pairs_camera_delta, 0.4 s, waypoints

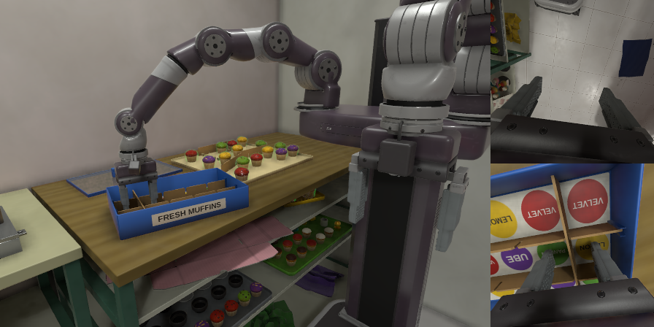R -277 113 792, 2 96 28, -86 16 -48, 60. L 194 77 383, 2 96 28, 72 18 -67, 94. Base. Camera 358, -2 -96 -28

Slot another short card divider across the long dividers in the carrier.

R: position x=+1 y=-51 z=-13 rotation rx=+0.1 ry=+0.3 rz=+0.8 | L: position x=+0 y=+0 z=+0 rotation rx=+0.0 ry=+0.0 rz=+0.1 | base forward=+0 left=+0 turn_left=+0.0
